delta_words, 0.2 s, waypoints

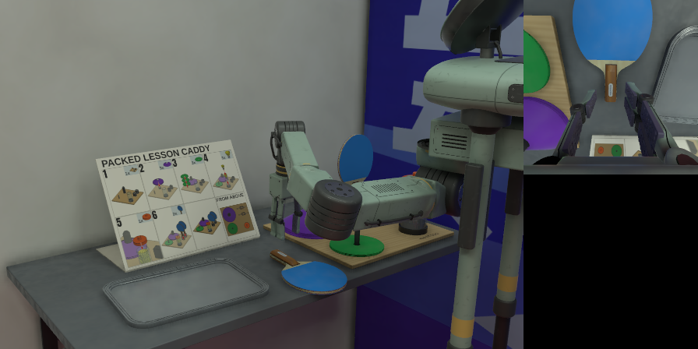R 66 542 1495, -1 100 4, -80 1 -60, 46. Base. Camera 643, 0 26 97, 100 0 0

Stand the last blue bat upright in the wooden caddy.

R right 0 B491505506
